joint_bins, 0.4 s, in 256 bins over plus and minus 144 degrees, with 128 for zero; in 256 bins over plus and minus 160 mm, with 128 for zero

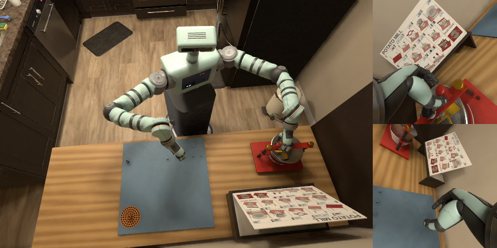R joints 91 89 -55 108 119 -89 44, 509 -294 287, 2 -14 -99, 91 42 -4, 18, tips 13 18 104, 13 60 105, 5 37 62. L joints 93 56 -57 71 106 -85 40, 659 206 250, 0 0 -100, -94 35 0, 36, tips 13 -15 105, 18 -64 105, 4 -64 105. Torso joints 229. Base. Camera 772 -355 1207, -39 17 -90, 41 91 -1

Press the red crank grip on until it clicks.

128 128 128 128 128 128 128 55 128 128 128 128 128 128 128 128 128 126 128 128 129 126 130 128 114 128 128 128 128 128 128 128 128 128 128 128 128 128
